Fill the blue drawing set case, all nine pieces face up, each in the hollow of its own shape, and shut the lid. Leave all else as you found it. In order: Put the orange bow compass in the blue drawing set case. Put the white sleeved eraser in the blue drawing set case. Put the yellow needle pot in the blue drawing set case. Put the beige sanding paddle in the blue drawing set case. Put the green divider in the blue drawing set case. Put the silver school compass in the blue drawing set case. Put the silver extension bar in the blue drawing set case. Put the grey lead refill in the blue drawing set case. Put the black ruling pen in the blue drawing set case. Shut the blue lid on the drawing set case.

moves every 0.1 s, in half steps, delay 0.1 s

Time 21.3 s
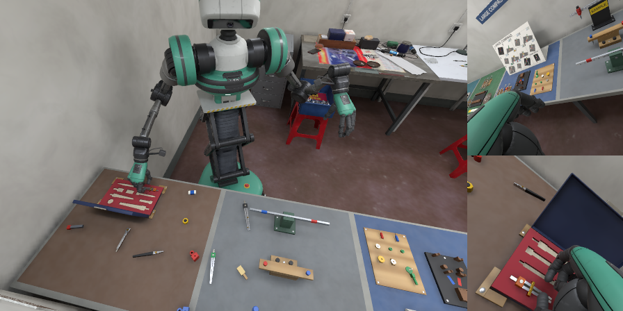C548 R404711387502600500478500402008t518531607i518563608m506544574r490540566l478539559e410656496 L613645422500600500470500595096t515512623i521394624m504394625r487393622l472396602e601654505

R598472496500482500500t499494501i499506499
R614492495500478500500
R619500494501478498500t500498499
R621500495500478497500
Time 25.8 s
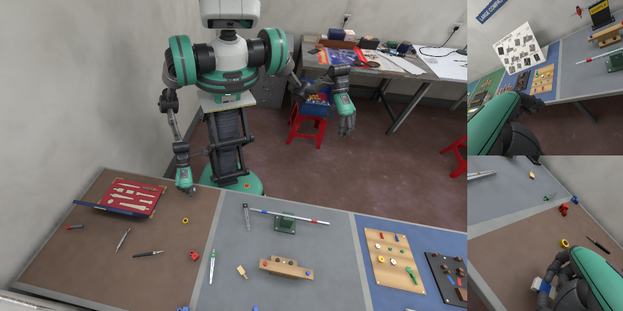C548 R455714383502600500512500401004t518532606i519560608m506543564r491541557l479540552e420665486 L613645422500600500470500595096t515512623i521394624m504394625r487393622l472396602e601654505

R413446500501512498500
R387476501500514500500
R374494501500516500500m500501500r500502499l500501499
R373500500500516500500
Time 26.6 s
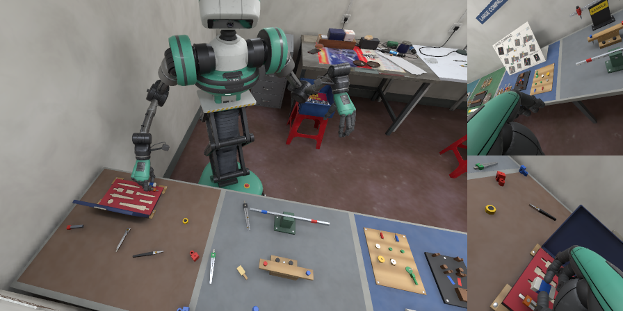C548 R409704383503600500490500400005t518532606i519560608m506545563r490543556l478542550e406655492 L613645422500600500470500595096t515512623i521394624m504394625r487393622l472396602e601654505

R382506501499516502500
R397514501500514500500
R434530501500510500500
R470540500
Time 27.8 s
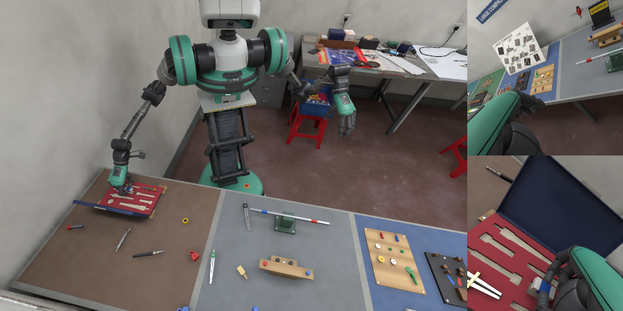C548 R383714383502600499479500402005t518532606i519560608m506545563r490543556l478542550e402653489 L613645422500600500470500595096t515512623i521394624m504394625r487393622l472396602e601654505

R500512500500500500500
hold
hold
R500502500
R500506500
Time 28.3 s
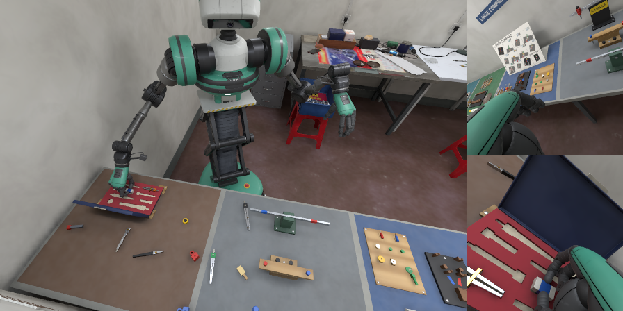C548 R383717383502600500479500402005t518532606i519560608m506545563r490543556l478542550e402654489 L613645422500600500470500595096t515512623i521394624m504394625r487393622l472396602e601654505

R500506500
hold
R500502500500502500500
hold
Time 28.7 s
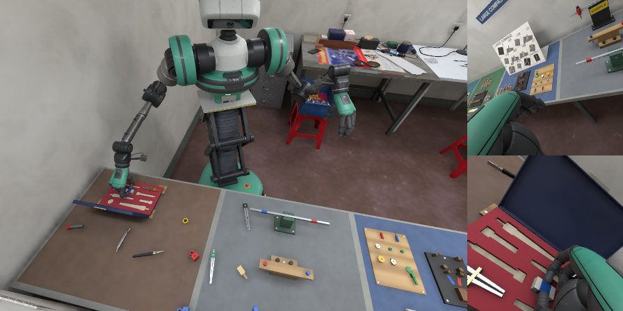C548 R383717383502600499479500402005t518532606i519560608m506545563r490543556l478542550e402654488 L613645422500600500470500595096t515512623i521394624m504394625r487393622l472396602e601654505

hold
hold
Rt500504498i500495498
Rt499500500i500499500
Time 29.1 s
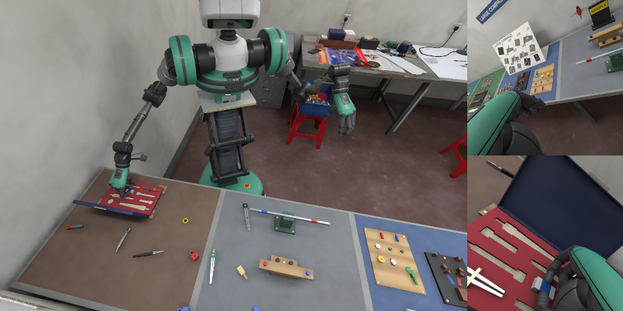C548 R383718383502600499478500402005t518532606i519560608m506545563r490543556l478542550e403654488 L613645422500600500470500595096t515512623i521394624m504394625r487393622l472396602e601654505

Rt500499500i500501500
Rt500498500i500502500
Rt500497500i500502500
Rt500497500i500503500
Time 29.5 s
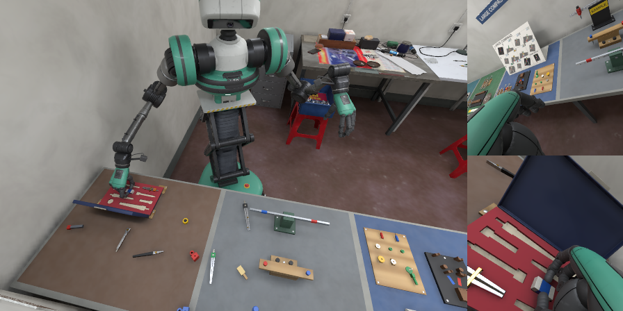C548 R383718383502600499478500402008t518531606i518562608m506545563r490543556l478542550e403654488 L613645422500600500470500595096t515512623i521394624m504394625r487393622l472396602e601654505

Rt500496500i500504500
Rt500498500m500499503r500498502l500499502
Rm500500506r500499504l500499503
Ri499501499m500500506r500498507l501498506
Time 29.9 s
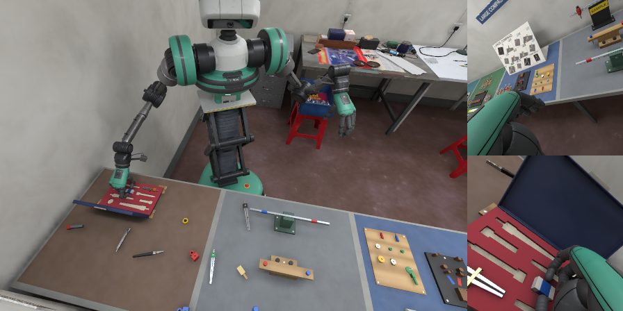C548 R383718383502600499478500402013t518527606i518566608m506545564r490542557l478541551e403654488 L613645422500600500470500595096t515512623i521394624m504394625r487393622l472396602e601654505

Rm500500506l501499503
Rm500499505r500500504l500500502
Rm500499504r500500502l501499503
Rt499500500m500499503r500500502
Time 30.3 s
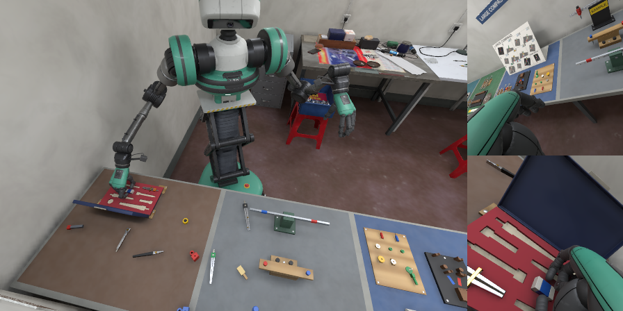C548 R383718383502600499478500402013t518527607i517567607m506544572r490541563l478540556e403654488 L613645422500600500470500595096t515512623i521394624m504394625r487393622l472396602e601654505

Rr500500502l501499503
Rr500500502
R499498502r500499501l500500501
R498496499
R498498493
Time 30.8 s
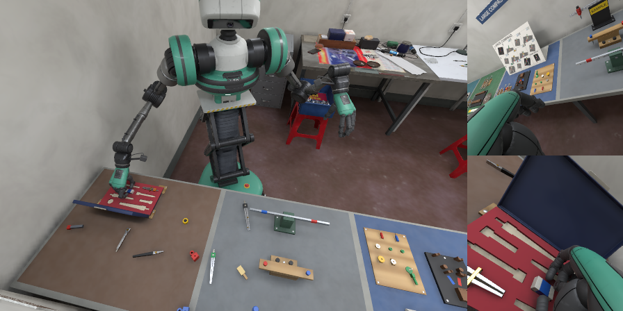C548 R383718383502600500478500402013t517527607i517567607m506543574r490540566l479539559e403654489 L613645422500600500470500595096t515512623i521394624m504394625r487393622l472396602e601654505

R499500492
hold
R502498507
R506498519
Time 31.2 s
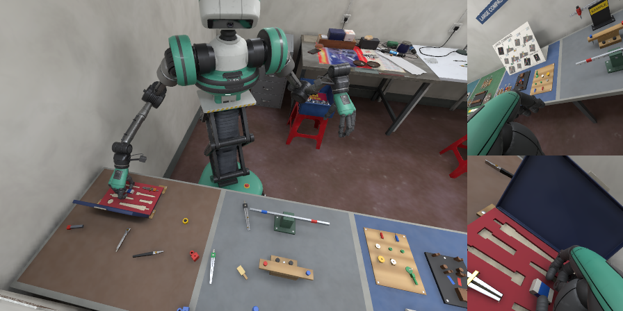C548 R382717382502600500478500402013t517527607i517567607m506543574r490540566l479539559e402654487 L613645422500600500470500595096t515512623i521394624m504394625r487393622l472396602e601654505

R504500521
R502500511
R498500499
R496500489i500499500
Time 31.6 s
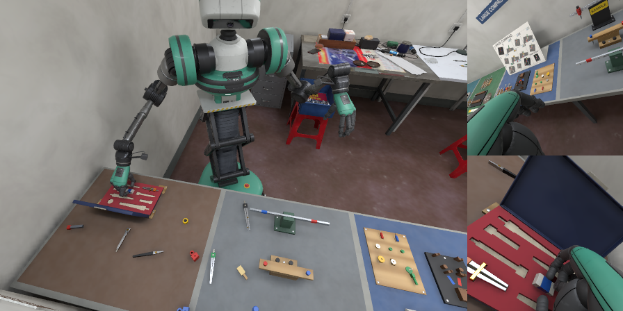C548 R383717385502600499478500402013t517527607i517568607m506543574r490540566l479539559e403654490 L613645422500600500470500595096t515512623i521394624m504394625r487393622l472396602e601654505

R497500488
R499500492
hold
hold
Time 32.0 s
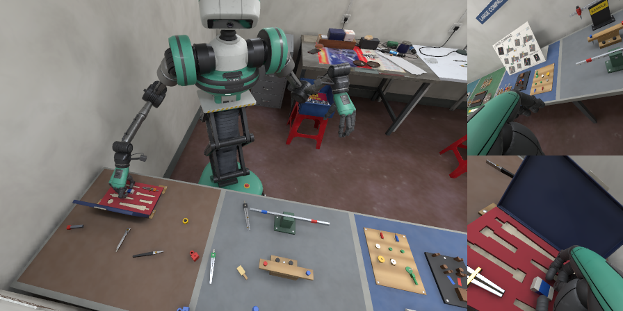C548 R382717383502600500478500402013t517527607i517567607m506543574r490540566l479539559e403654489 L613645422500600500470500595096t515512623i521394624m504394625r487393622l472396602e601654505

hold
R500492500
R498482499
R489466494
R474456488
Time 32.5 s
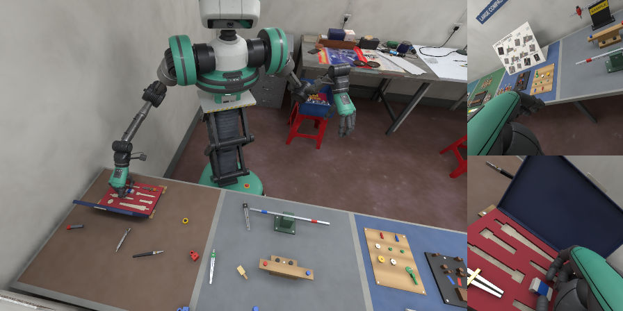C548 R382716383502600500478500402013t517527607i517567607m506543574r490540566l479539559e402654489 L613645422500600500470500595096t515512623i521394624m504394625r487393622l472396602e601654505

R447458478
R427466468
R431474469
R450482477
